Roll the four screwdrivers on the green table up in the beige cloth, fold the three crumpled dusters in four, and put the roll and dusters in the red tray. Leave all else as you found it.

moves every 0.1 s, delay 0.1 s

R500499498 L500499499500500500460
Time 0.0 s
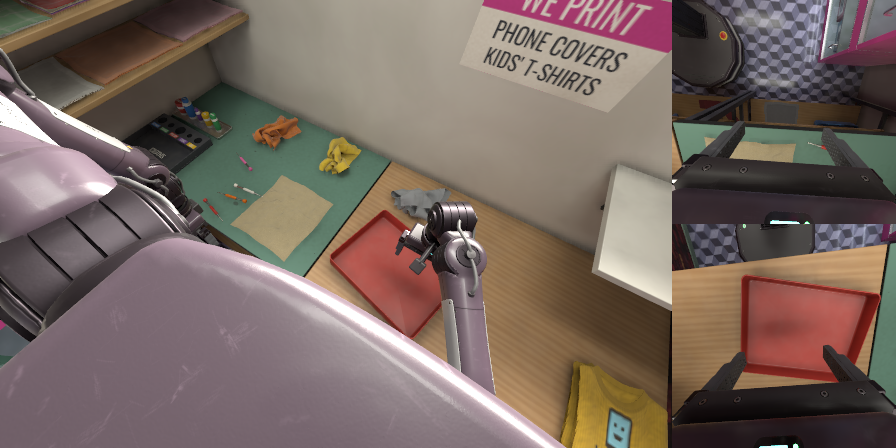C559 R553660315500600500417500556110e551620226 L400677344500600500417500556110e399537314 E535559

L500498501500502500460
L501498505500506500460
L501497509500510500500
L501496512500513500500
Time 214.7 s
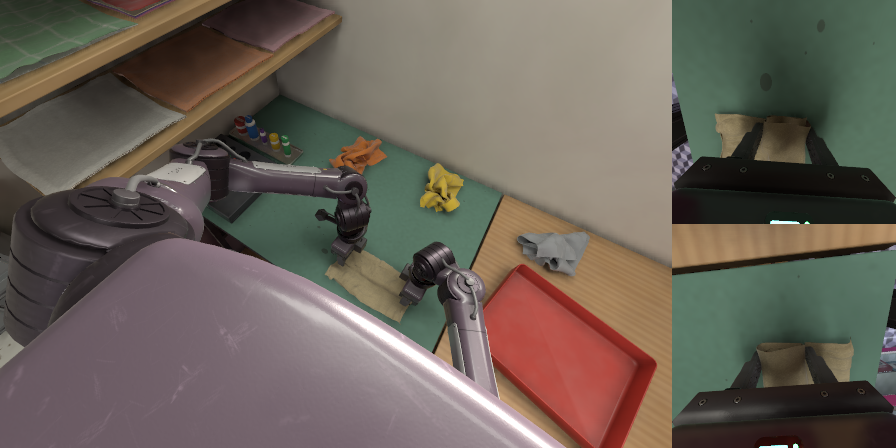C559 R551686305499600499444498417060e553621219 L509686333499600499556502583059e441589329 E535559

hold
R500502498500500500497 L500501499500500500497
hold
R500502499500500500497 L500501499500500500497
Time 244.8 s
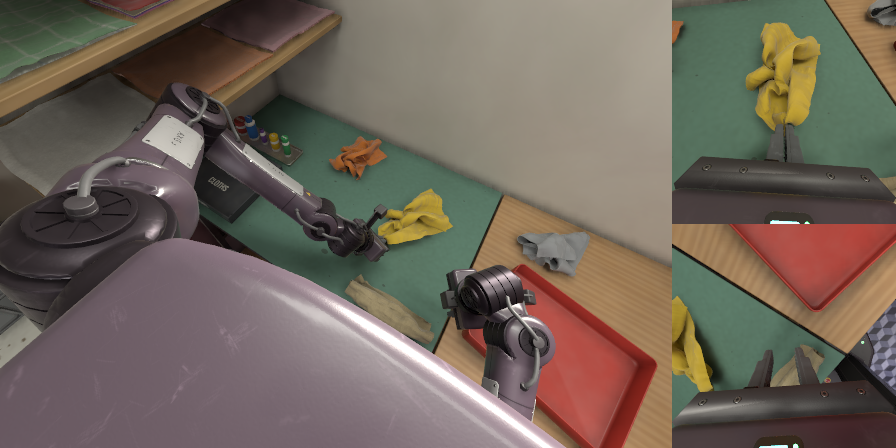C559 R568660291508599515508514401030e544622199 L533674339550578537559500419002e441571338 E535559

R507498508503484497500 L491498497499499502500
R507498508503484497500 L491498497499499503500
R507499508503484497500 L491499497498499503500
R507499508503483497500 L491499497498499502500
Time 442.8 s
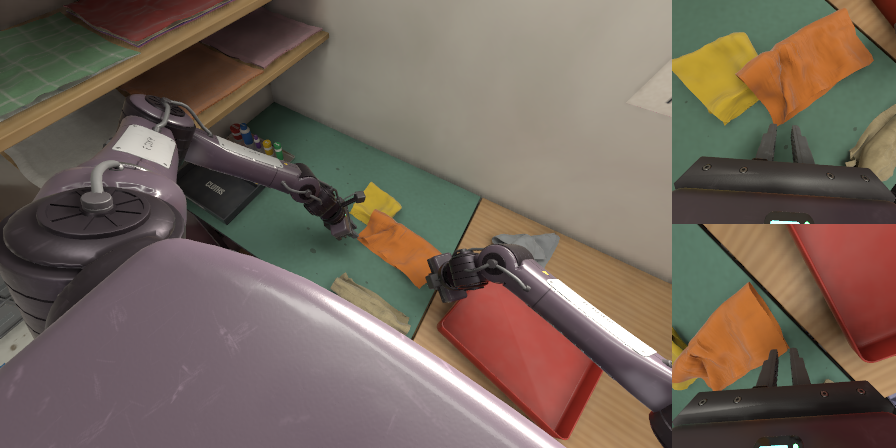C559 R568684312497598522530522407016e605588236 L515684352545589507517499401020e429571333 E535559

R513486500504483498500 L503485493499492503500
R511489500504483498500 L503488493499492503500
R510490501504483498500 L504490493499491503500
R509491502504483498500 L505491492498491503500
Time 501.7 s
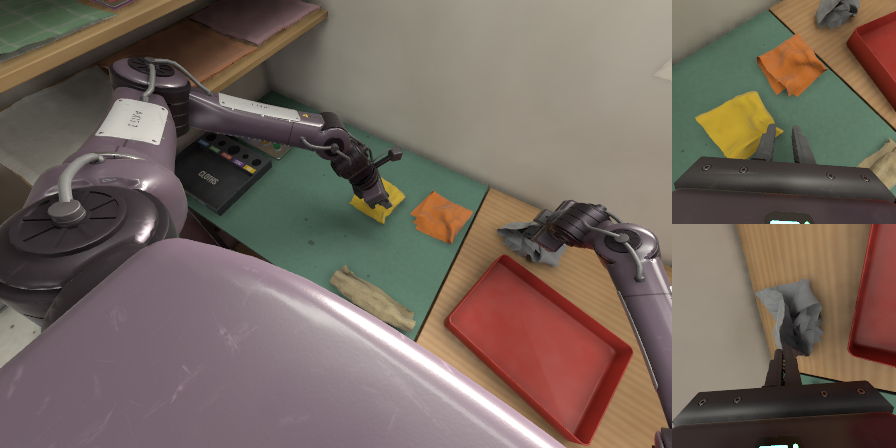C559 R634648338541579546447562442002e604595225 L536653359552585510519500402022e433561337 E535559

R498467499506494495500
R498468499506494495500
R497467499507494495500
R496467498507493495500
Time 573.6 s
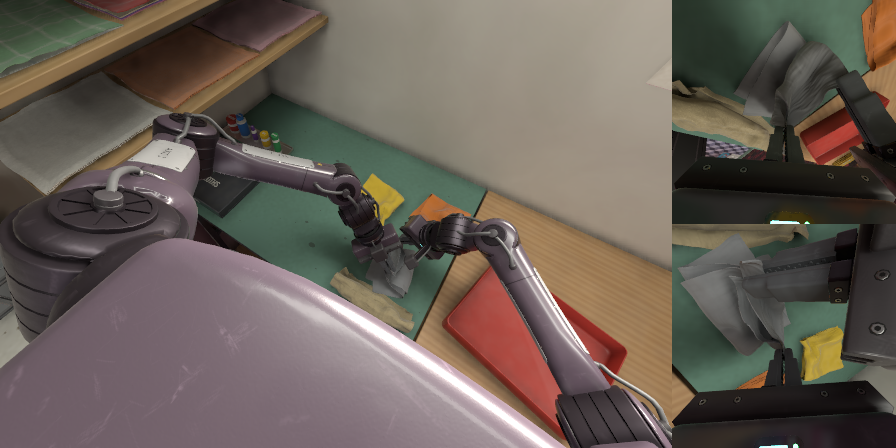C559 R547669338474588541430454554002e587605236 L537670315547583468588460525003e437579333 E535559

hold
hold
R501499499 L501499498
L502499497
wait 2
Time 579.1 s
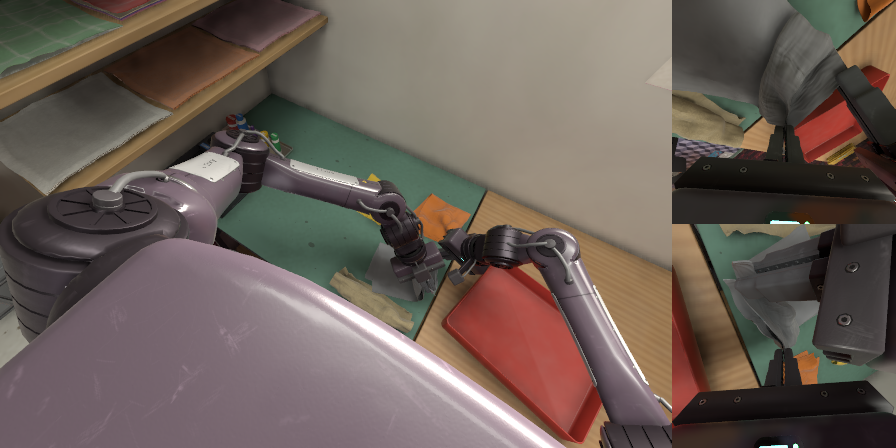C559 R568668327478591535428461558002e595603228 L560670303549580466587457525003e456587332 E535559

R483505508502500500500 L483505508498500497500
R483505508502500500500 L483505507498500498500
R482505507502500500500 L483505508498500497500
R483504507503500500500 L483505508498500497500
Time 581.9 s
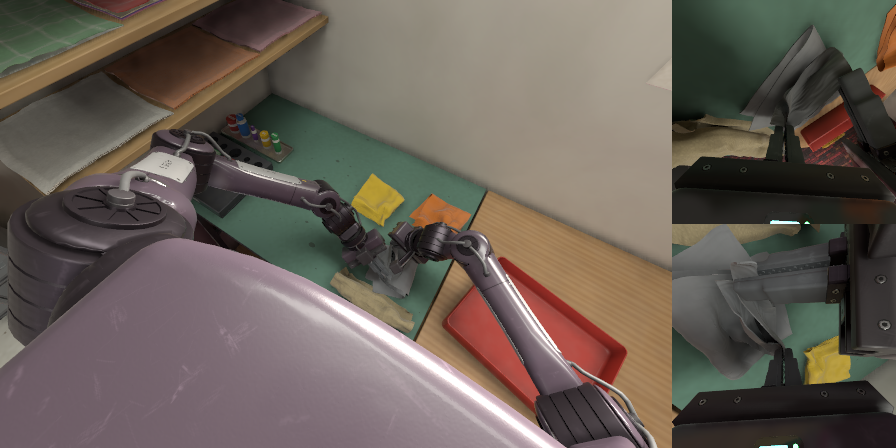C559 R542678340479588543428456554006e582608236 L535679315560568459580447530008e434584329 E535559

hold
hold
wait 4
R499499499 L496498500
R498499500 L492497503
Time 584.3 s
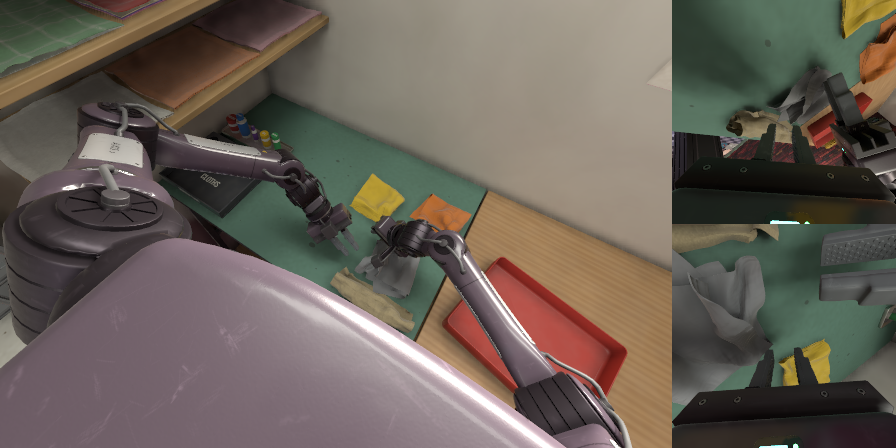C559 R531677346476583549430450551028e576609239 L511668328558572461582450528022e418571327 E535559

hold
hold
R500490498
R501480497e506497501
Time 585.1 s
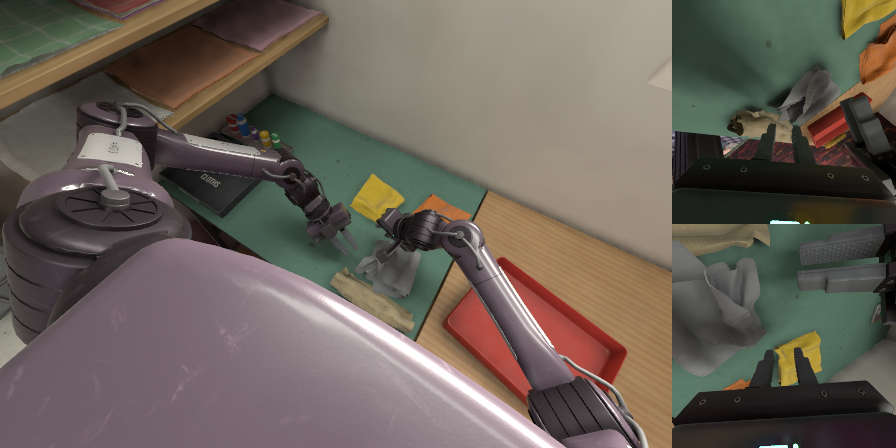C559 R534665344477584548430451552028e580608238 L511668328558571461582450529022e418571327 E535559

R531482486496500499500
R533486485496500499500
R534492485496500499500
R534496485496500499500
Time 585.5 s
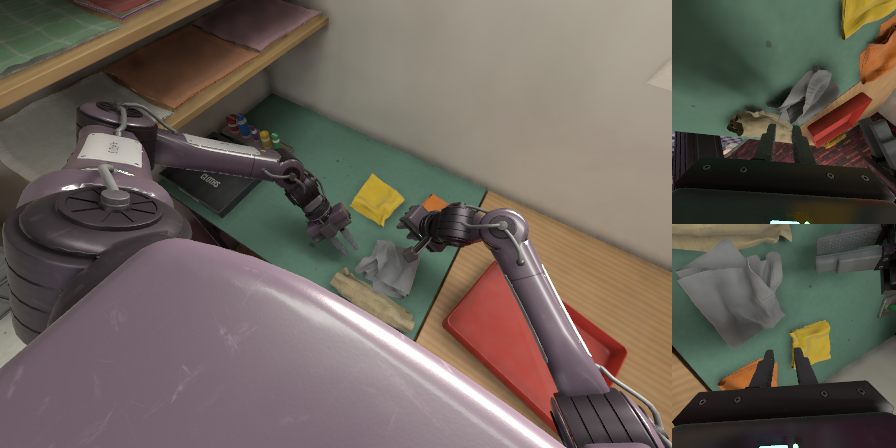C559 R547658338478588543429456554028e586606236 L511668329558571461582450528022e418571327 E535559

R535498486496500499500
R536499487497500498500
R537499488497500498500
R535499490497499499500
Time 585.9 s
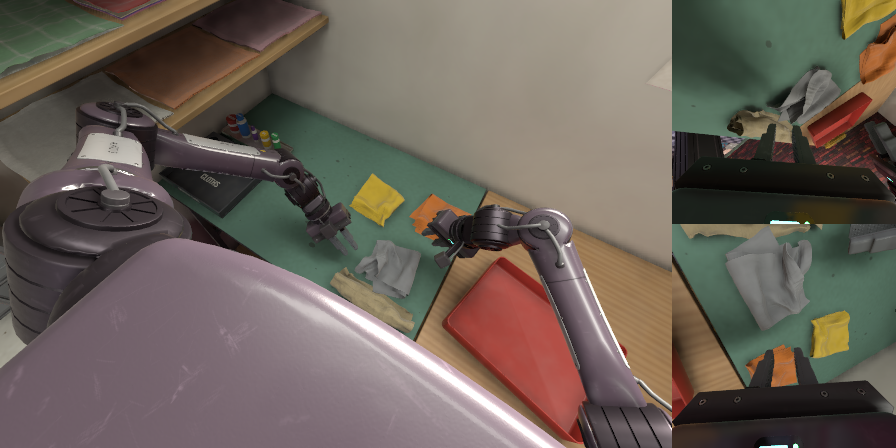C559 R563657333481590538428460557028e591604233 L511668329558571460582450529022e418571327 E535559

R526499492
R516499494499500499500
R507499497
hold
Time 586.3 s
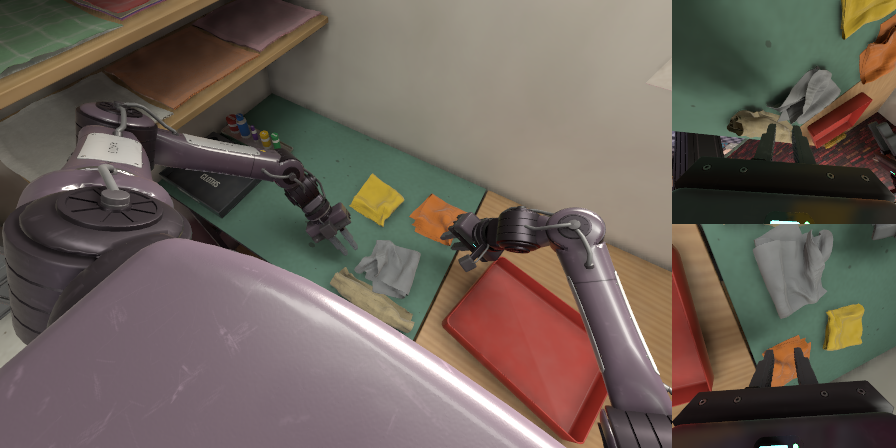C559 R573657330481591536427463557028e595601231 L510668329558572461582450529022e417571327 E535559

hold
hold
R500500498499504502512 L498498501502501501500
R499500498499508503500 L496497503504502501500
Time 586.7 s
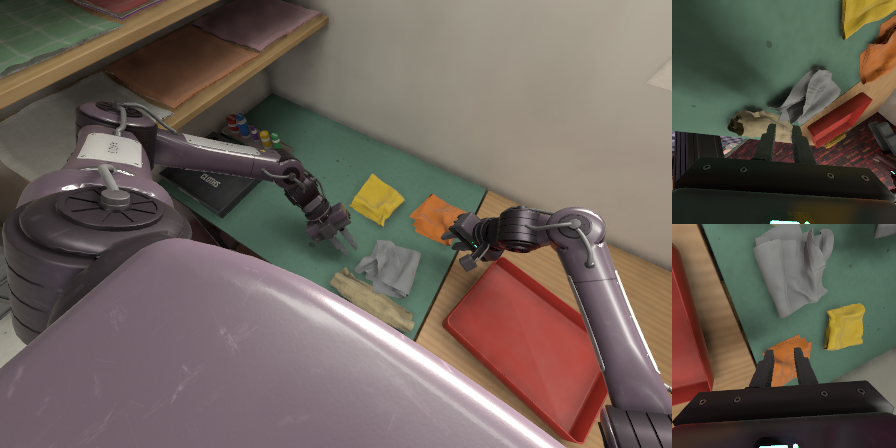C559 R574657330481592536428463558028e596601231 L510668329557572461582450528022e417571327 E535559

R498501499498511504500 L494496506506504501500
R498501499498514505500 L493496508507505501500
R498502499497516505500 L493496509507505502500
R498502499497516505500e496502502 L493496508508505502500
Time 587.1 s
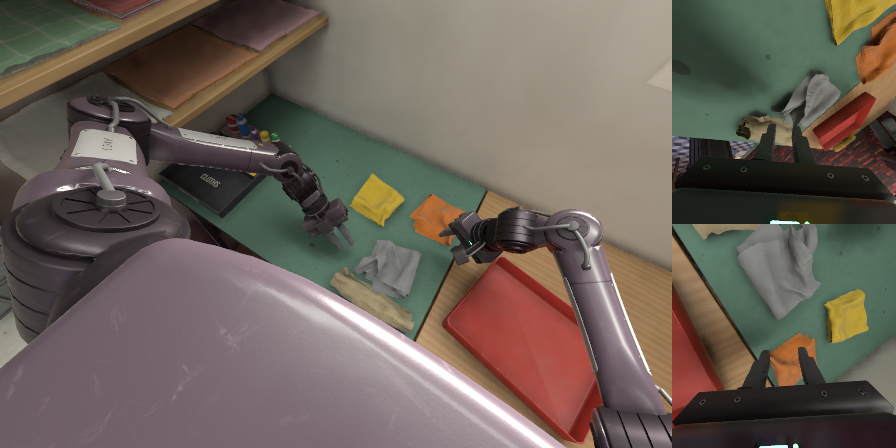C559 R573658330482592536443461572040e594603231 L507667332554576464584449519022e416569327 E535559

R498502499498515505500 L493496509508505501500
R498503499498515505500 L493496509507504501500
R496503499497515505500 L494496509508504502500
R496503499497515505500 L494496509508505502500
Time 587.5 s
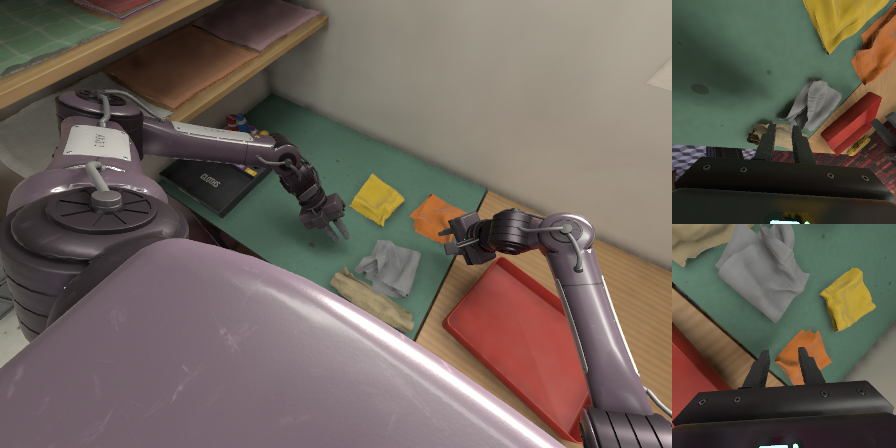C559 R572659331484592536465460585040e591604231 L504666337550581470586450507022e415566327 E535559

R497504499498515505500 L494496510507505502500
R497504499498515506500 L495496510507505502500
R497503499497515506500 L495497510508505502500
R498504500497515505500 L495497510508505502500
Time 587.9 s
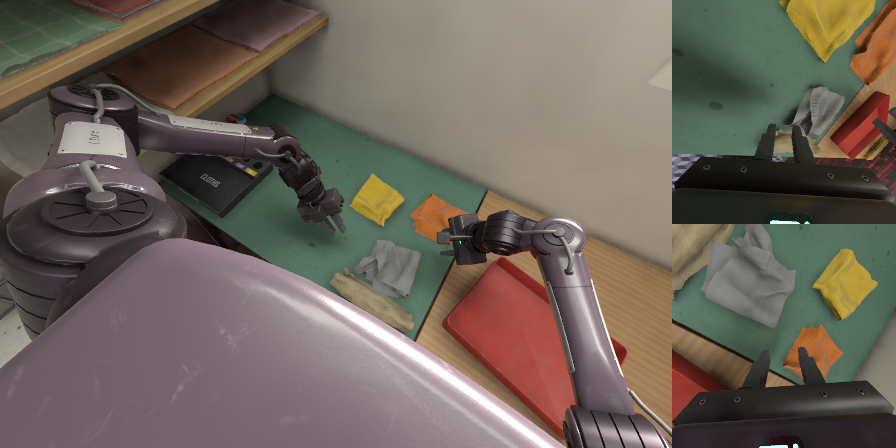C559 R570661331484592536489462592040e588607231 L502664342545586476588453494022e415564327 E535559

R497504500498515505500 L495496510507505501500
R496504499498515505500e483510501 L496497510507505501500
R496504499497515505500e477512502 L496497510508504502500e502495503
R496505499497515505500e477510502 L496496510508504502500
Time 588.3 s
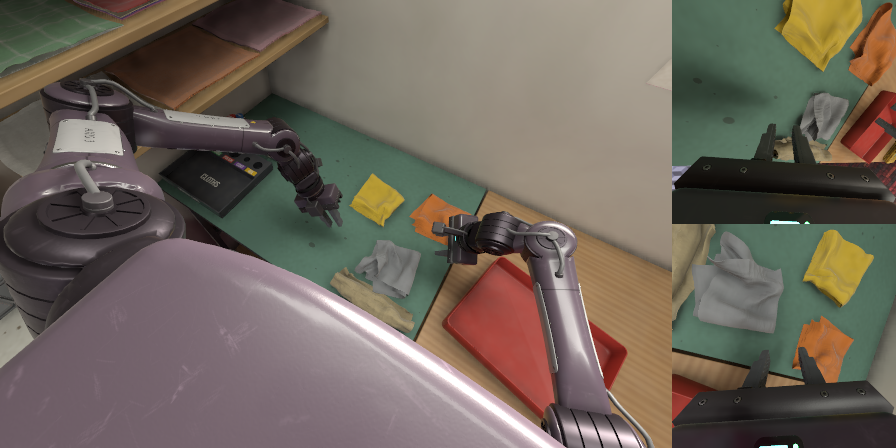C559 R569663331485592535514467593040e583610231 L499663347541589482588456482022e414563327 E535559

R497505500498516505500e479508501 L496496510508505501500
R496505499498515505500e479508500 L496498510508505502500
R496505499497515505500e479507501 L497497511509506502500
R496505500497516505500e479506501 L497497511510507502500
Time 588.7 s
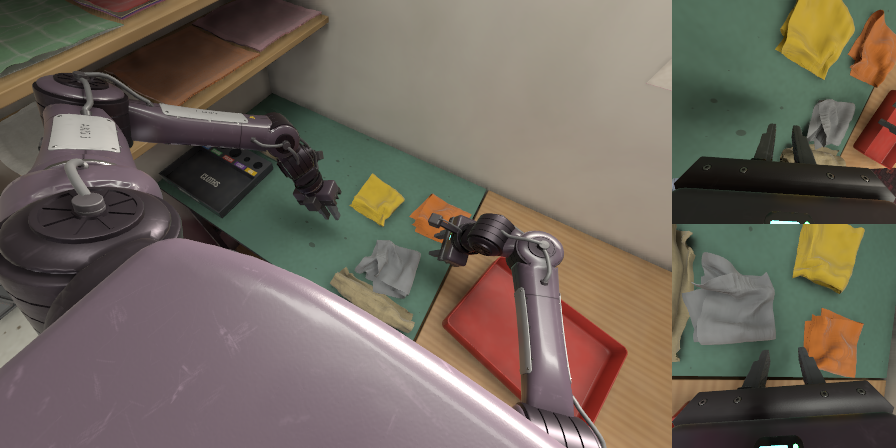C559 R567666332486593535538473588040e573614230 L498662352538592491587461470022e414561328 E535559

R496506500498515505500e480505499 L497497511511507503500
R495506500498515505500e482504499 L498497511512507503500
R495507500497515505500e484503499 L499497511512507502500
R496507500497515505500e485503499 L499497512511507502500
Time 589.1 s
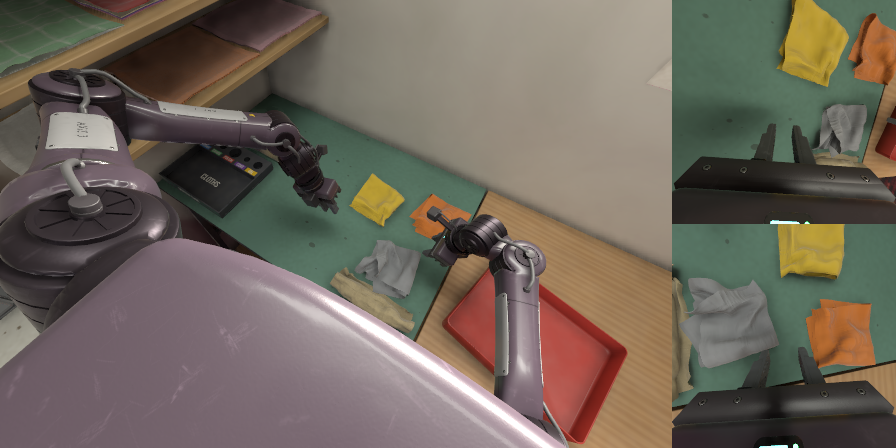C559 R565668332486593534558480579040e563617229 L497661357534594501585470456022e414560328 E535559

R496508500498515505500e486503499 L499497512511507502500
R495508500498515505500e487502499 L499498512511507503500
R495508500497515504500e487501500 L499498513511507503500
R494509500497516504500e488500501 L501497513512507502500
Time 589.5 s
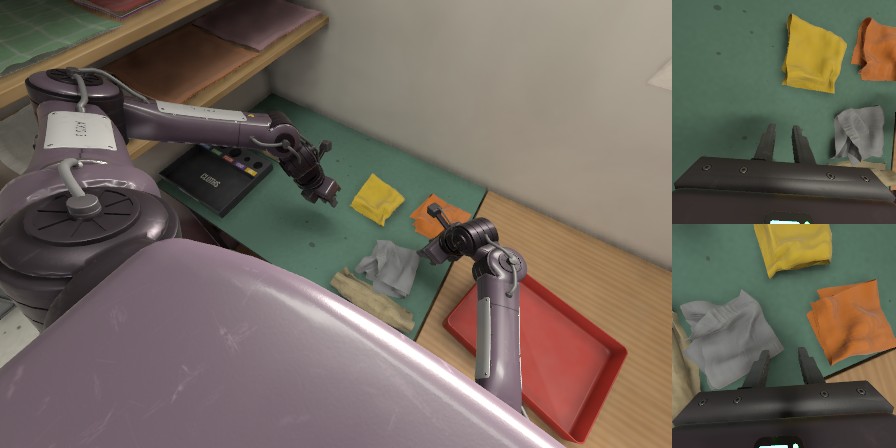C559 R563673333487594532578490562040e556618228 L496661364531594515580484442022e413559328 E535559

R494509500498516505500 L501497513512507502500
R495508500498514505500 L500497512511507502500
R496506500498510503500 L500498509508505502500
R498504500499507502500 L500499505505503501500
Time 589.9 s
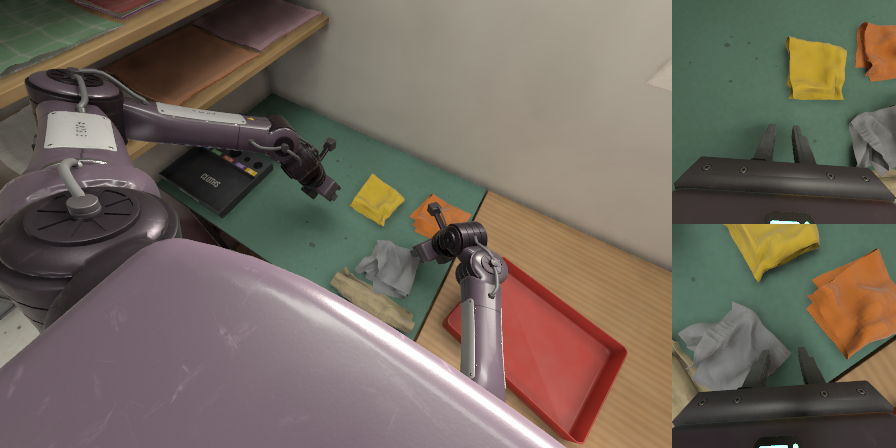C559 R561677333487594531590498543040e552619228 L496660370530591528573497432022e413559327 E535559

Re504499502 L501499502
hold
hold
hold
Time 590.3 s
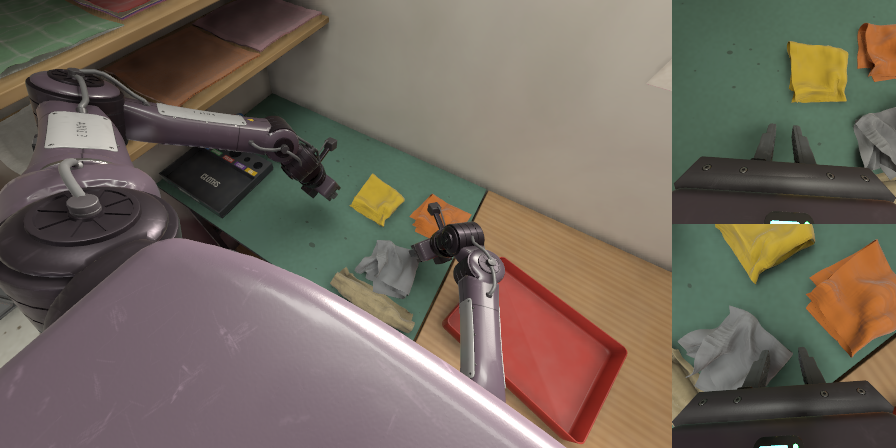C559 R560678334487594531592500539040e552619228 L496660371530591530572499430022e413559327 E535559

R500499499502489497500e501500502
R500499499503477492500e501500502
R500499499505466488500
R500499499506457486500
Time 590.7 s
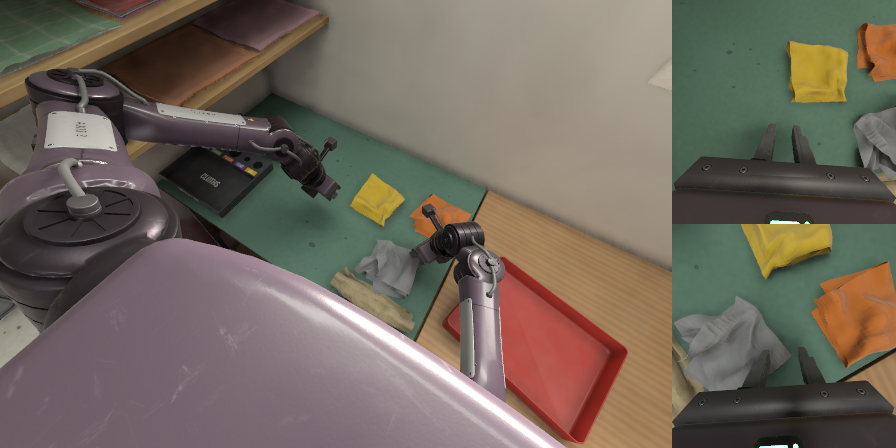C559 R560678334487594531580491560040e552619228 L496660371530591530572499430022e413559327 E535559

R501500498506453485500
R501499498506452484500
R500499499506452484500
R500499499506452484500e531489509
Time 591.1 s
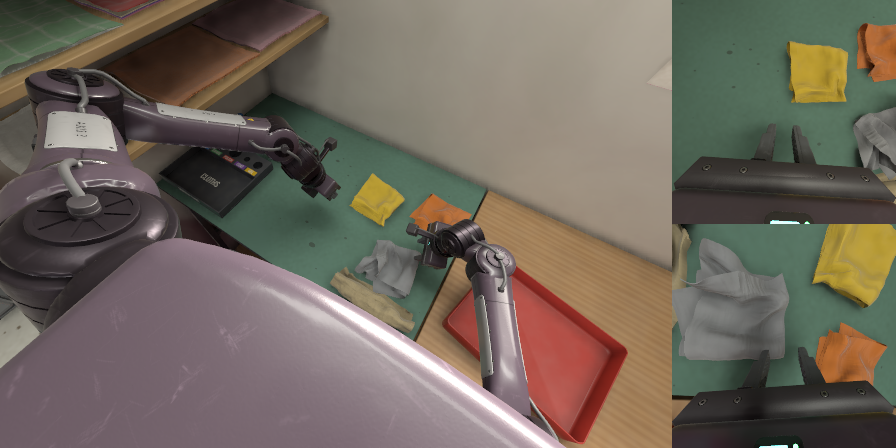C559 R560678334488594531515471594040e561618229 L496660371530591530572499430022e413559327 E535559

R500499498507451484500
R501499498506451485500
R500499498506452485500
R500499499507452484500
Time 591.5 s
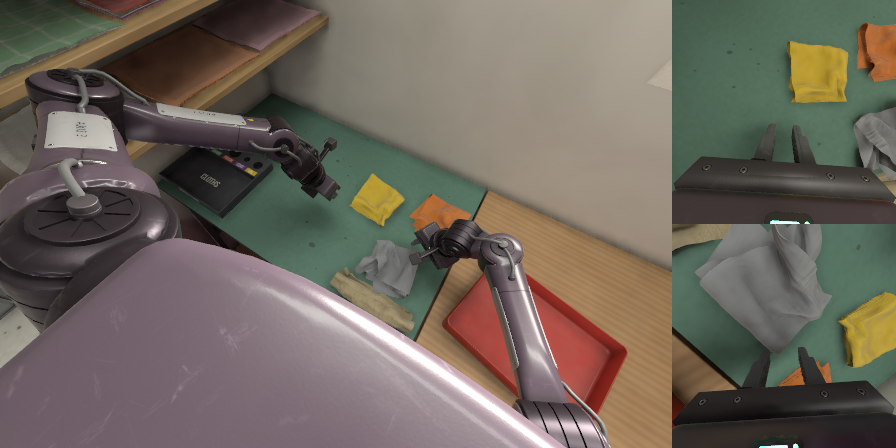C559 R560678334487594531440468573040e574613232 L496660371530591530572499430022e413559327 E535559

R500499499506452484500
R501499499506452484500
R500499499506455485500
R500499498505462487500
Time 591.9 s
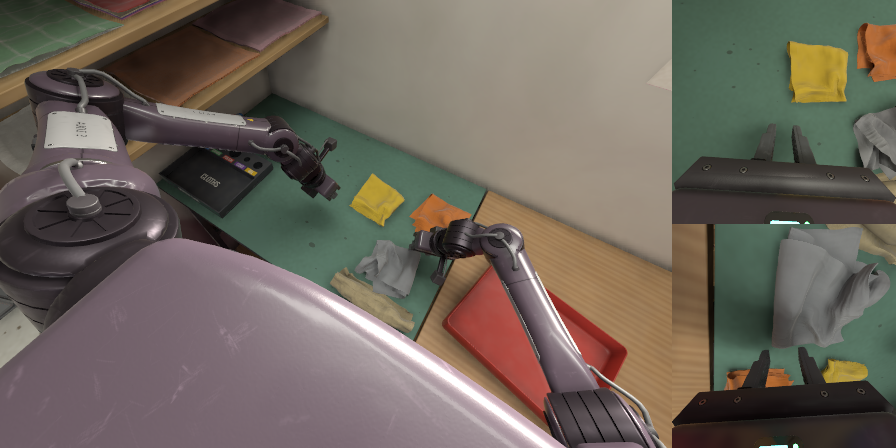C559 R560678334488594531402484509040e584607236 L496660371530591530572499430022e413559327 E535559

R500499498503477493500e509489508
hold
hold
R500499499
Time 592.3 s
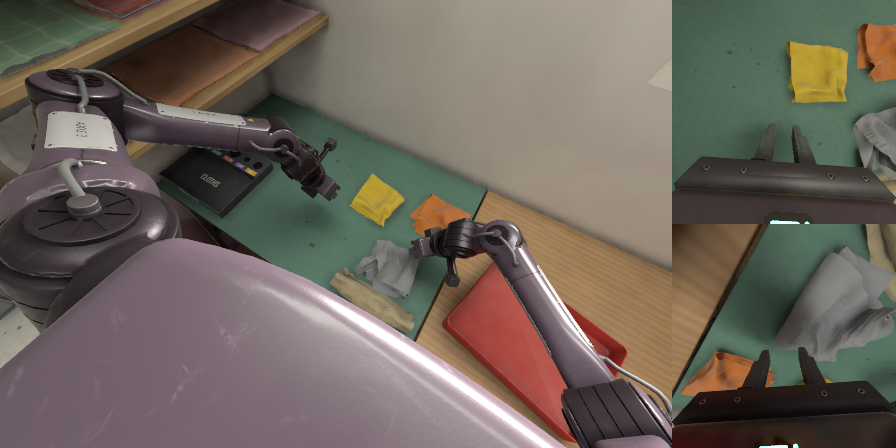C559 R560678334487594531402493480040e588603238 L496660371530591530572499430022e413559327 E535559

R500499499500500500500
R500501499499498499500
R501503498498496498500
R501504498497494497500
R502506498497492496500
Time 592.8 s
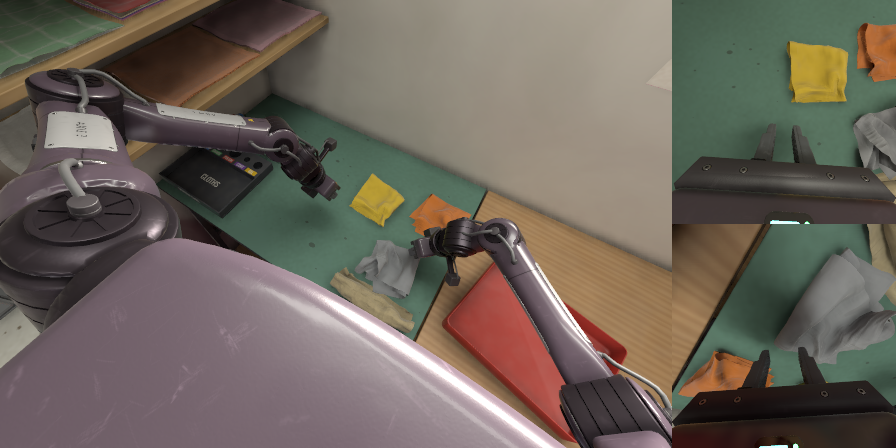C559 R560679334488595529403494477040e588602239 L496660371530591530572499430022e413559327 E535559

R502507498496491495500
R501507498496491496500
R501504499497494497500
R501502498499497498500
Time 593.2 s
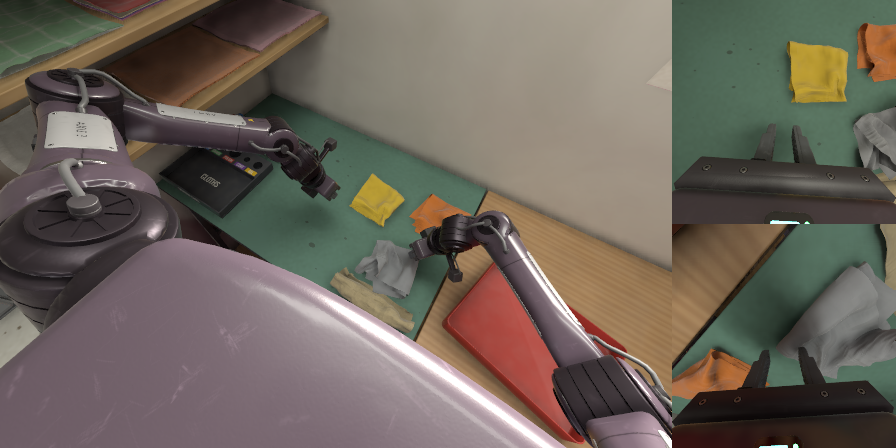C559 R561682333490597522407499464040e586600245 L496660371530591530572499430022e413559327 E535559

R501500498500498499500
hold
hold
hold
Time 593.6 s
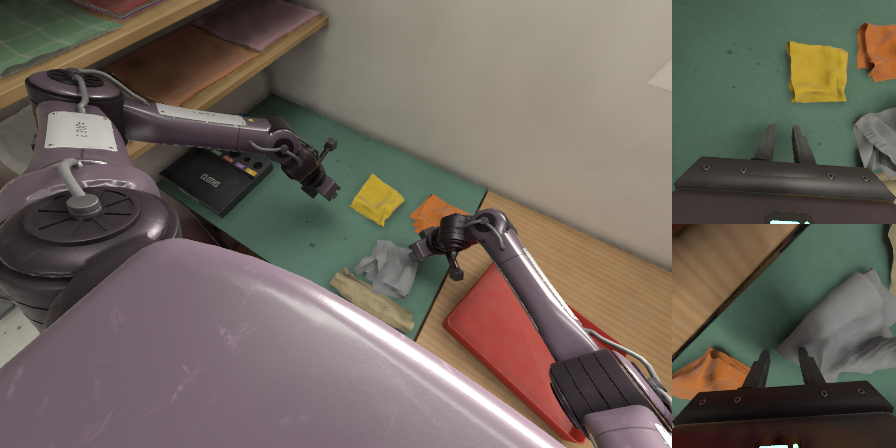C559 R561683333491597521408500461040e585599246 L496660371530591530572499430022e413559327 E535559

R500502499
R500504498
R499506498
R499507498
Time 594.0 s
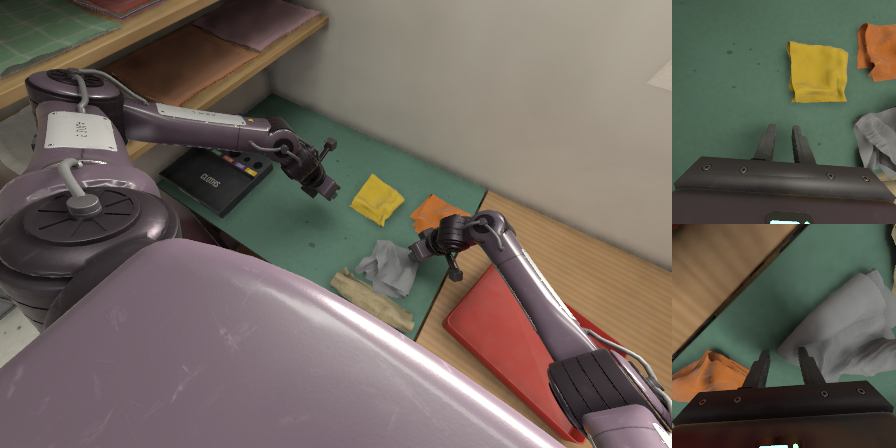C559 R561685333491597521408500461040e585599246 L496660371530591530572499430022e413559327 E535559

R499507498
R499507498
R499505498
R500503498
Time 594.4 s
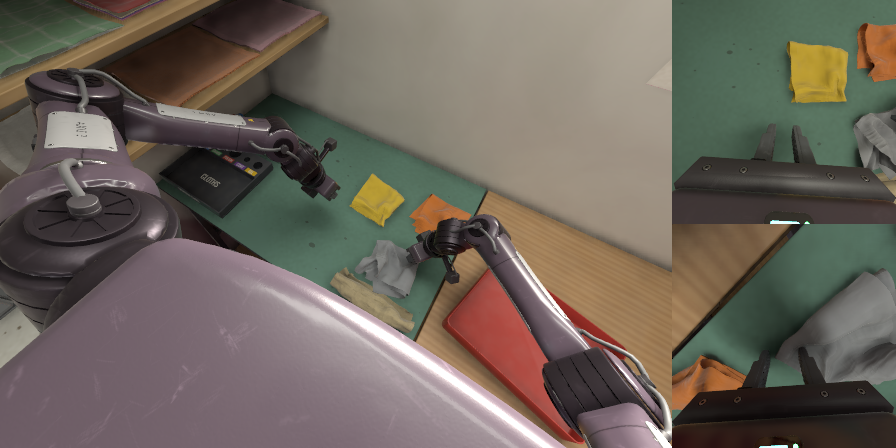C559 R560688333491597521408500461040e584600246 L496660371530591530572499430022e413559327 E535559

hold
hold
R501502498500500499494
hold
hold
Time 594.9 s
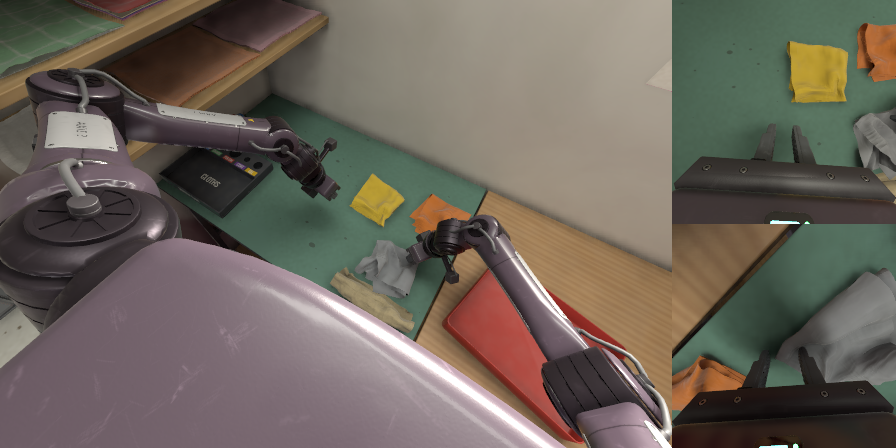C559 R560688333491597521408500461040e583600247 L496660371530591530572499430022e413559327 E535559

R501502498500500500494
R502502498500500500494
R502502498500500499494
R502502498500501499494
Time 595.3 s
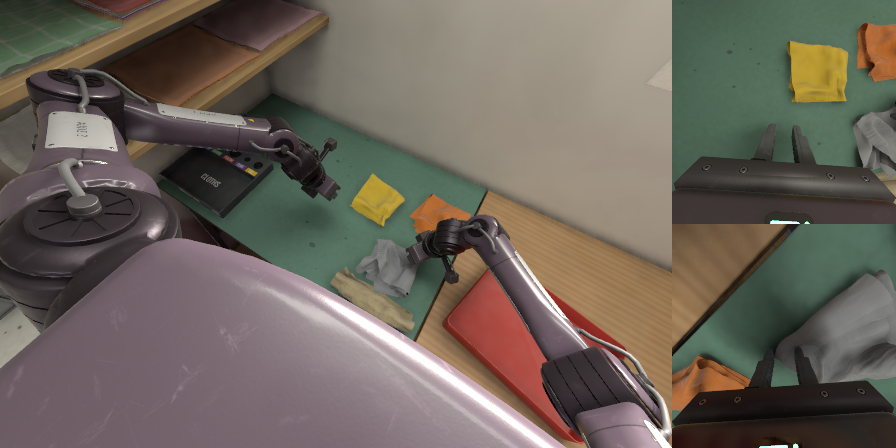C559 R560688333491597521408500461029e584600247 L496660371530591530572499430022e414559328 E535559

R502502498500501499494
R503502497500500499494
R503502497500500499494
R502502497500500500494
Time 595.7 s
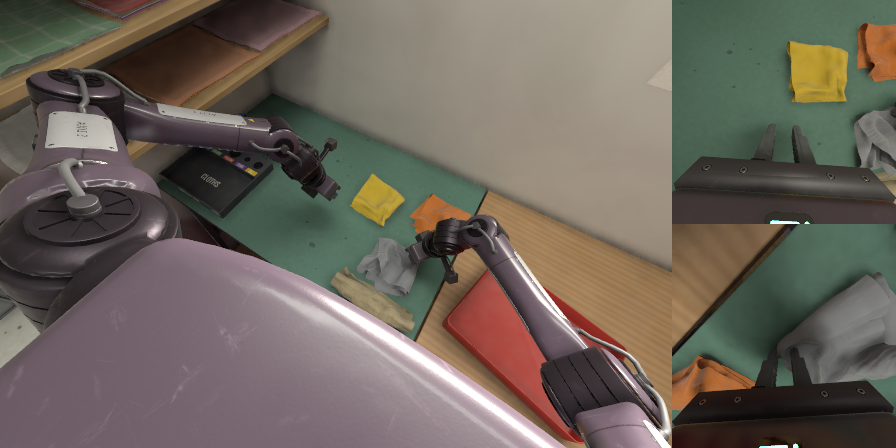C559 R560688333491597521408500461018e584600247 L496660371530591530572499430022e414559328 E535559

R502503498500500500494
hold
R503502497499500499497
hold
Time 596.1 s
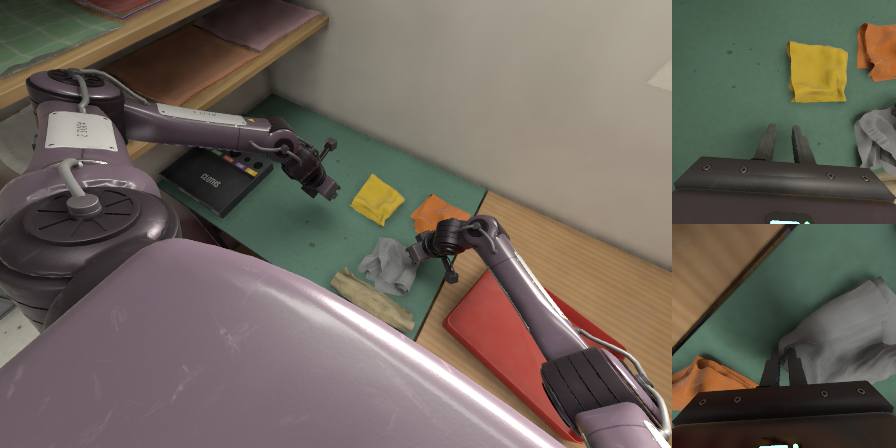C559 R560688334491597521408500461011e583600247 L496660371530591530572499430022e414559328 E535559

R502502497500500499497
hold
hold
R501502497
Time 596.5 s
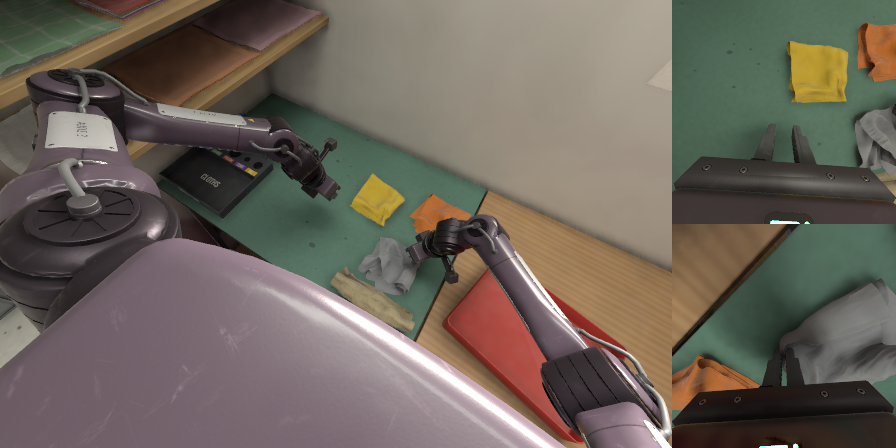C559 R560688333491597521408500461006e583600247 L496660371530591530572499430022e413559327 E535559

R498502496
R496502494
R494503494
R496503494
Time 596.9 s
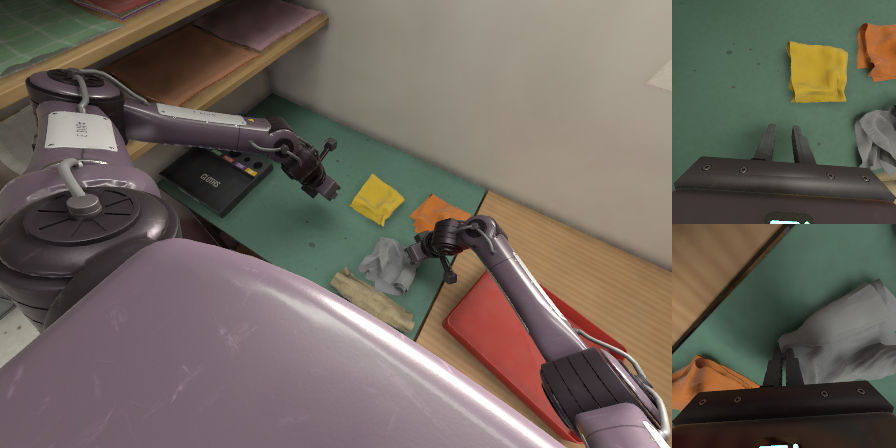C559 R559688333492597521408500461004e583600246 L496660371530591530572499430022e413559327 E535559

hold
R499503495499500500497
hold
hold
R499503496500500500504
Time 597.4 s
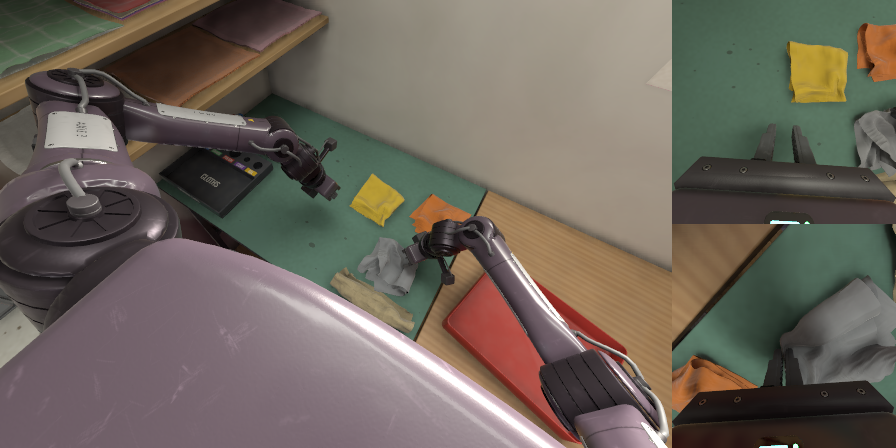C559 R558688332492597521408501461004e583601246 L496660371530591530572499430022e413559327 E535559

hold
hold
R500503496
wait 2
R498495495
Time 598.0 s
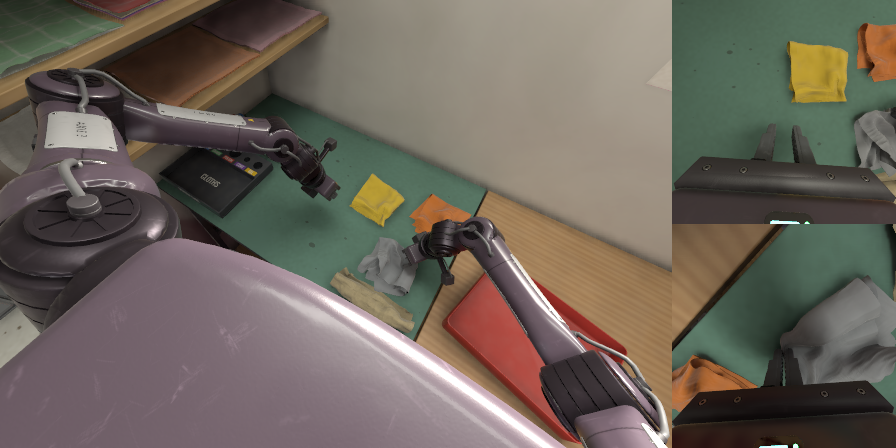C559 R558688333492597522408501461004e583601246 L496660371530591530572499430022e413559327 E535559

R497486495
R496476496
R496469497
R497467497
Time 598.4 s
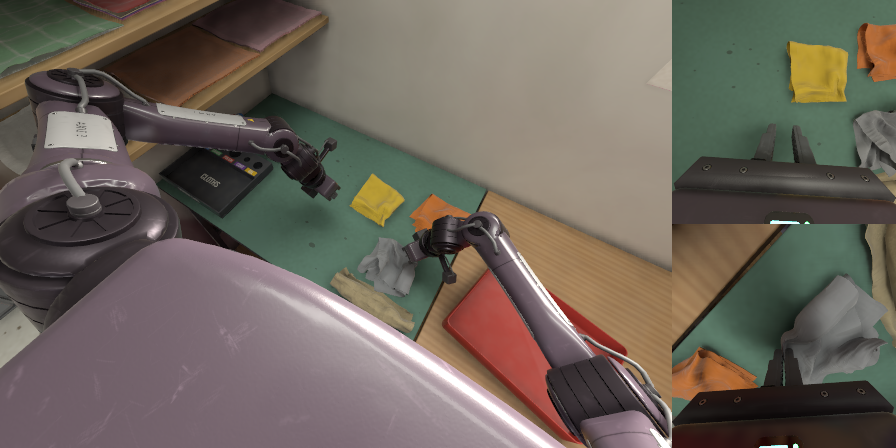C559 R556681331492597521408501461003e585601244 L496660371530591530572499430022e413559327 E535559

R497467497
R497467497
R497467498
R498467498e505487512
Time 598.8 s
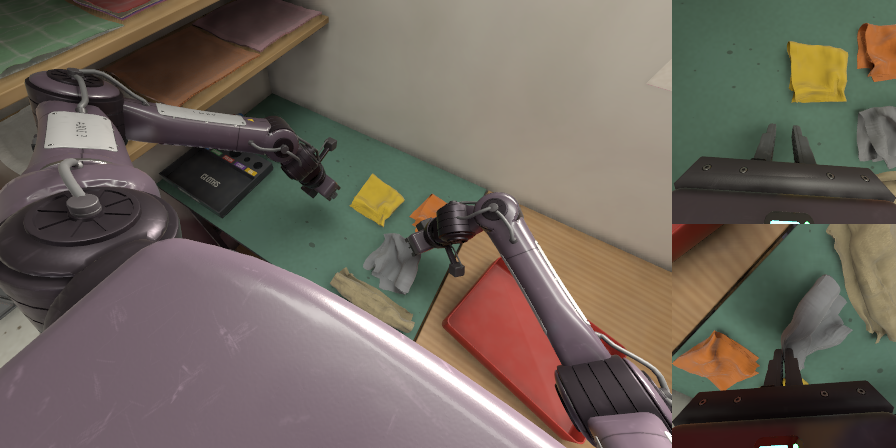C559 R555668330492597521408501461003e587600245 L496660371530591530572499430022e413559327 E535559

R498467498e510481514
R499467497e514476514
R499467497e518468514
R501467496e521460514
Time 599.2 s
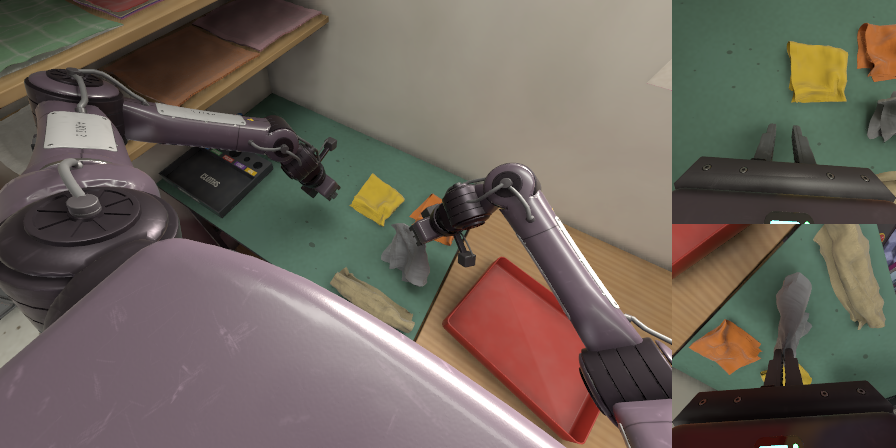C559 R554651330492597521408501461003e591592249 L496660371530591530572499430022e413559327 E535559

R502467495e520458512
R503467494e516461509
R503467494e513463507
R503467495e511465505
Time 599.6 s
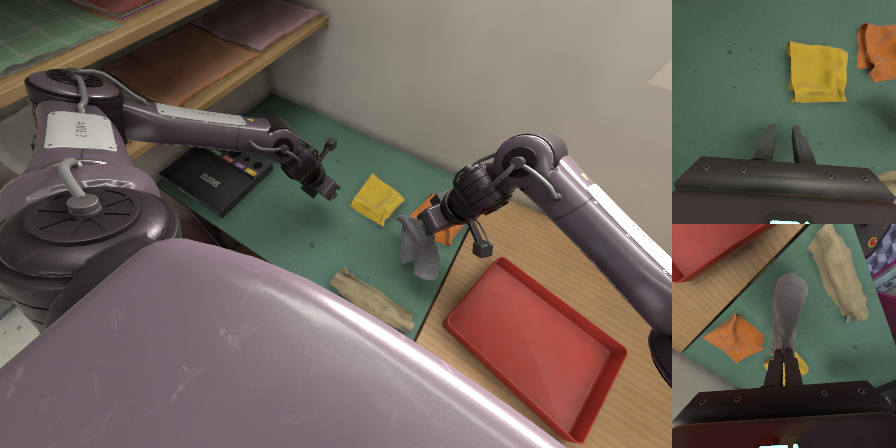C559 R555637328492597521408501461003e600575253 L496660371530591530572499430022e413559327 E535559

R504469495e508468504
R503477495e506474502
R502485497e503485501
R501493498e500493502
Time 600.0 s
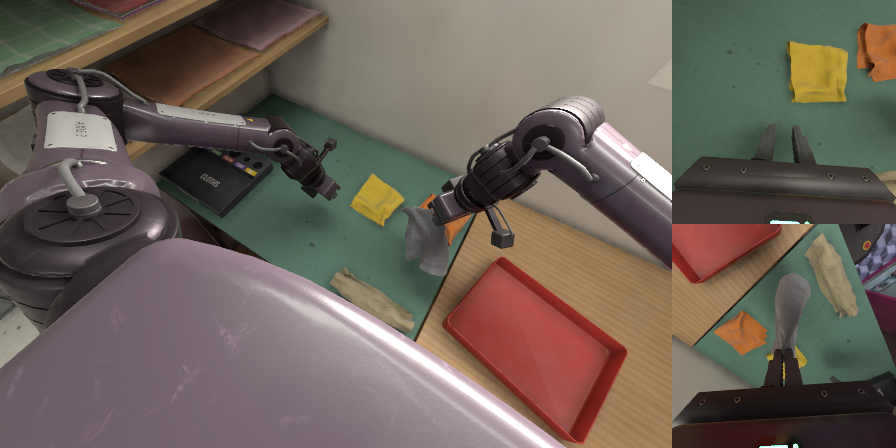C559 R556625327492597521408501461003e605561254 L496660371530591530572499430022e413559327 E535559

hold
hold
hold
hold
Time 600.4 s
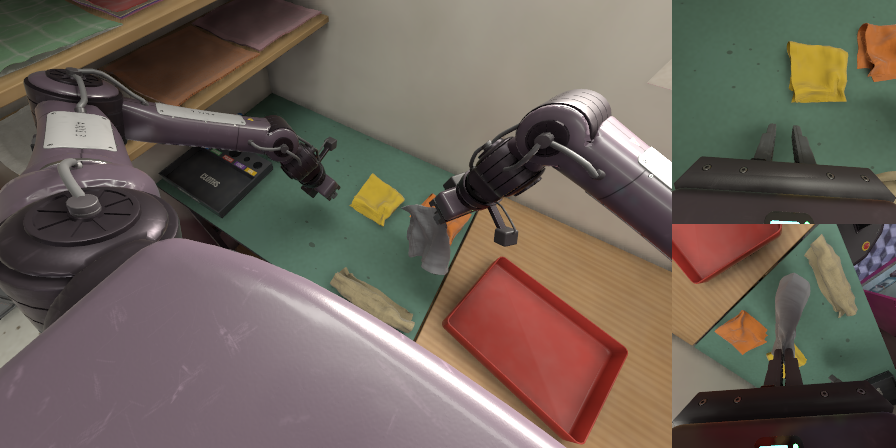C559 R556624327492597521408501461003e605559254 L496660371530591530572499430022e413559327 E535559

hold
hold
R501499498
hold
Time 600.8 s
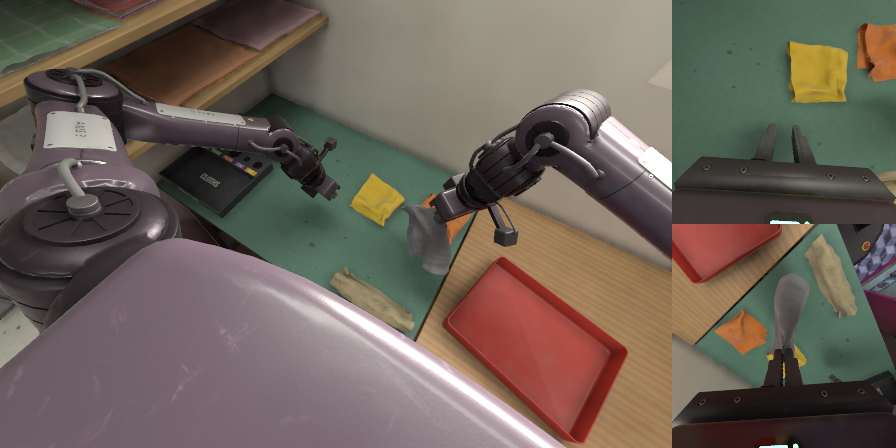C559 R556624327492597521408501461003e605559254 L496660371530591530572499430022e413559327 E535559

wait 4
R501499497
R506495493500501500500e504493497
R513491487500503500500e510485491
R519487479500504500500e516479483
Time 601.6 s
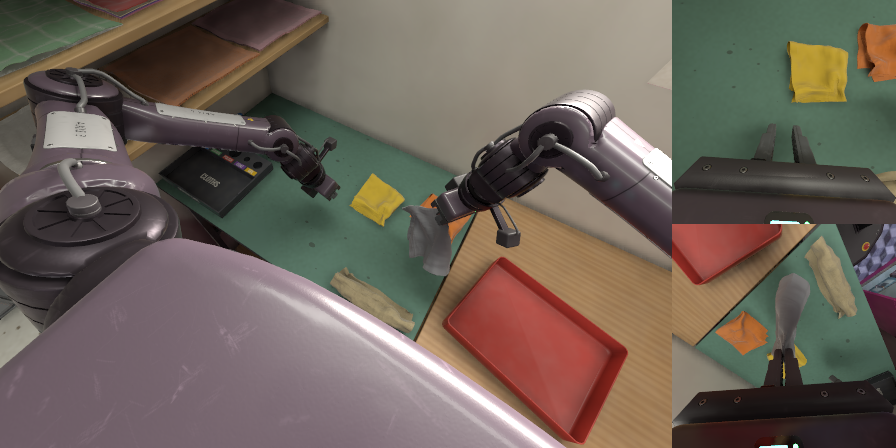C560 R557623326492598521408501462003e606558253 L496660371530591530572499430022e413559327 E535559

R523484474500505501500e520475475
R525485471500506501500e520475471
R525487470500506500500e517476470
R525489470500505500500e514476469
